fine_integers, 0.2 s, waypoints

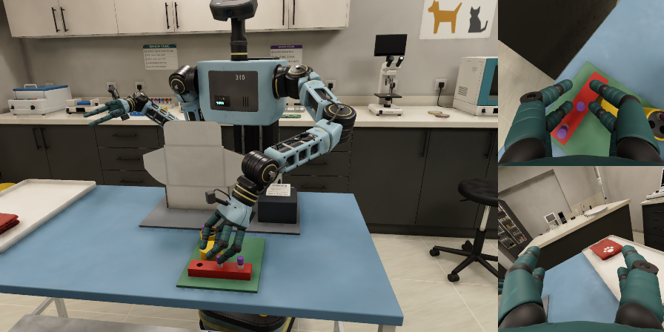R 292 -479 300, 100 0 -7, -3 -92 -38, 112, tips 19 -66 131, 19 66 131, -19 66 131, -19 -66 131. L 642 191 78, 44 -36 -82, -63 -78 0, 23, tips 19 19 131, 19 -20 131, -19 -20 131, -19 19 131. Base. Camera 1207 529 514, -87 -37 -33, -39 92 -2
29201,-47886,30000,-20818,4128,-19360,11170,1858,-6584,13116,1857,6568,13122,-1857,6568,13122,-1857,-6569,13122,64198,19053,7786,26562,-9366,8351,2272,1858,1930,13096,1857,-1962,13140,-1857,-1981,13095,-1857,1937,13099,0,0,0

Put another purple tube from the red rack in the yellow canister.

29212,-47876,30001,-20809,4126,-19372,11170,1858,-6583,13117,1857,6567,13122,-1857,6567,13123,-1857,-6567,13122,64187,19092,6654,26574,-9355,8359,2229,1858,1927,13120,1857,-1970,13135,-1857,-1961,13129,-1857,1966,13108,-23,21,0
